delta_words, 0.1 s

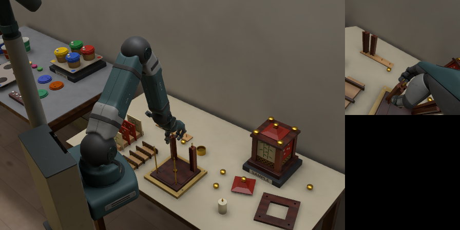R -79 1214 1492, -23 97 11, 75 10 65, 40, tips 16 19 124, 24 75 125, 6 75 125. Base. Camera 1361, -4 59 81, 100 7 0

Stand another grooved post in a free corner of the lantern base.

R right 2 near 1 cw 13 tipleft 9 open 1t500500500i500500500m500500500
